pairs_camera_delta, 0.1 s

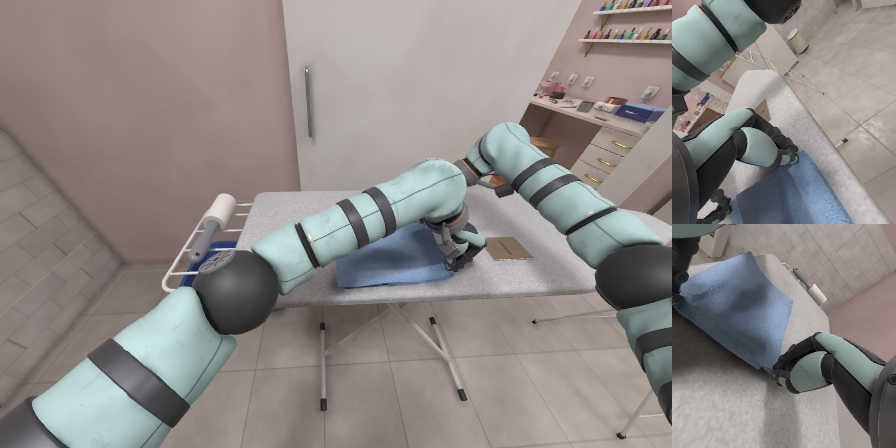R 222 -14 551, -1 77 64, -100 -6 5, 0, tips 15 40 102, 19 50 105, 6 37 103. L 231 80 437, -2 77 64, -98 10 -15, 0, tips 12 -32 106, 19 -40 105, 4 -40 106. Camera 1246, 2 -77 -64

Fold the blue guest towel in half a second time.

R: position x=+6 y=+4 z=+4 rotation rx=+0.0 ry=+0.1 rz=-0.1 thumb thumb_x=+1 thumb_y=+18 thumb_z=-9 index index_x=-2 index_y=-14 index_z=-6 middle middle_x=-1 middle_y=-5 middle_z=-3 | L: position x=+5 y=+5 z=+5 rotation rx=+0.2 ry=+0.0 rz=-0.2 thumb thumb_x=+4 thumb_y=-32 thumb_z=-16 index index_x=-4 index_y=+19 index_z=-11 middle middle_x=+0 middle_y=+10 middle_z=-6
